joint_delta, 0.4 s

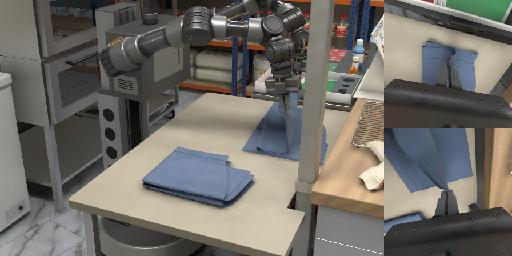R joints 118 1 -132 53 -65 40 -132, 700 -152 983, 17 1 -99, 98 9 17, 3. L joints 120 24 -127 85 -70 31 63, 582 267 929, -4 0 -100, 99 9 -4, 4. Torso joints 618. Base. Camera 1258 -1701 1628, -47 79 -40, 86 51 -1

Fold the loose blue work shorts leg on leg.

R598544543629418546518503 L557556550643475473585496 B500500500
